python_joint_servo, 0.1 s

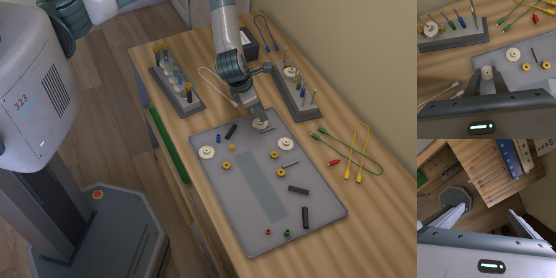R joints 22 131 -9 118 131 -87 15, 332 -502 1228, 0 0 -100, 0 -100 0, 128. L joints 96 55 -122 121 -128 70 107, 582 356 842, 37 20 -91, 48 -88 0, 32. Torso joints 699. Base. Camera 644 -458 1789, -17 57 -80, 97 26 -2
right.servo_j([0.381, 2.282, -0.152, 2.053, 2.292, -1.520, 0.267])
right.gripper.move(0.128)
left.servo_j([1.672, 0.955, -2.125, 2.113, -2.240, 1.229, 1.868])
left.gripper.move(0.032)
torso.move(0.699)
base.move(0.000, 0.000, 0.000)

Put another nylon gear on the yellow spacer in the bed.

left.servo_j([1.664, 0.954, -2.127, 2.110, -2.248, 1.225, 1.871])
